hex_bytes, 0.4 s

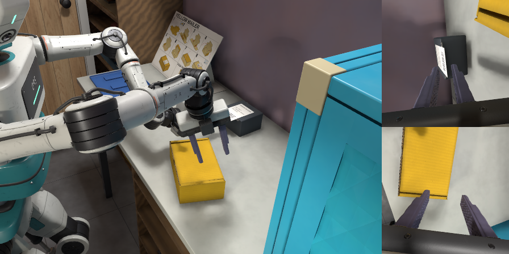R 76 617 777, 24 95 18, 94 -27 18, 66. L 102 690 1092, 81 27 52, -21 96 -18, 26. Base. Camera 780, 1 56 83, 100 -2 0

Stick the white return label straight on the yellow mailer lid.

7D382A7EC7CD7FC7F587281880681F82680482FCC8800800800
